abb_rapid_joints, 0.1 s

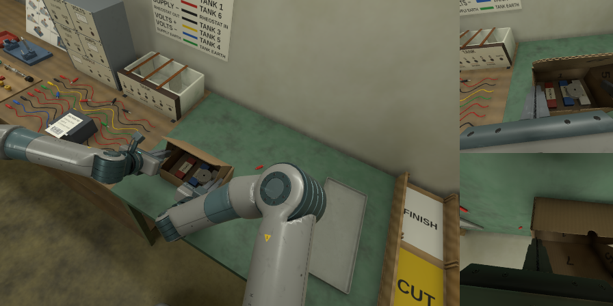R joints 113 -4 -130 119 -136 90 146, 646 6 959, 89 -15 -44, 18 98 3, 2. L joints 98 52 -102 131 39 -71 86, 657 214 990, 76 -9 -64, -10 -99 3, 2. Torso joints 653. Base. Camera 244 -118 1687, 59 14 -80, 36 -93 10
T_ROB_R: MoveAbsJ [113.4,-3.9,-130.2,118.6,-135.7,90.1,146.3], vmax, fine, tool0;
T_ROB_R: g_MoveTo 2.3;
T_ROB_L: MoveAbsJ [97.9,52.0,-101.9,130.9,39.4,-71.0,86.1], vmax, fine, tool0;
T_ROB_L: g_MoveTo 2.0;
Set_torso [652.8];
Set_base [0.0,0.0,0.0];

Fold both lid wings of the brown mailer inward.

T_ROB_R: MoveAbsJ [113.4,-4.0,-130.3,118.6,-135.6,90.2,146.4], vmax, fine, tool0;
T_ROB_R: g_MoveTo 0.0;
T_ROB_L: MoveAbsJ [98.2,51.8,-101.8,130.8,40.3,-71.1,86.0], vmax, fine, tool0;
T_ROB_L: g_MoveTo 22.0;
Set_base [-0.1,0.0,0.0];
